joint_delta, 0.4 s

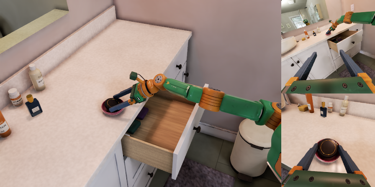R joints 106 19 114 46 111 42 -66, 571 -504 217, 81 -30 -51, -36 -93 -2, 70. L joints 27 32 23 134 -78 89 -22, 333 86 296, 40 -89 -21, -91 -36 -18, 80. Torso joints 648. Camera 623 288 918, -16 -75 -64, -97 24 -4

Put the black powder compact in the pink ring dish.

R498501501500501500498507
